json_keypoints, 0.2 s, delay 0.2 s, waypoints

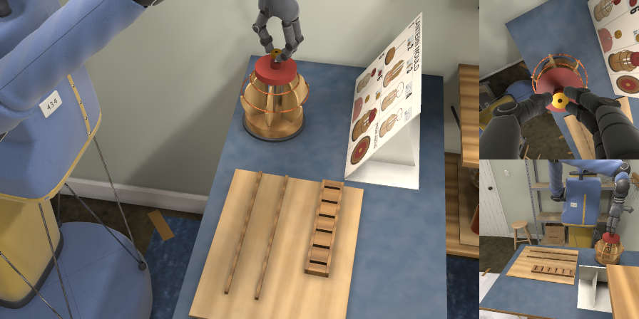R 640 286 251, -1 -1 -100, 93 -38 0, 19, tips 0 -22 177, 15 17 178, -15 22 178. Base. Camera 962 -1165 1353, -20 67 -71, 96 27 -1
{"arm": {"points": [640.4, 288.0, 371.3, 621.7, 293.8, 251.3, 657.9, 279.0, 251.3], "thumb": [0.0, -22.3, 176.7], "index": [15.2, 17.0, 177.5], "middle": [-15.2, 21.6, 177.9]}, "base": [0.0, 0.0, 0.000]}

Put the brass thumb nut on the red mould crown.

{"arm": {"points": [640.4, 287.5, 362.1, 628.6, 290.5, 242.1, 650.9, 281.4, 242.1], "thumb": [0.0, -12.5, 173.6], "index": [15.2, 10.5, 175.1], "middle": [-15.2, 13.1, 175.2]}, "base": [0.0, -0.1, -0.001]}
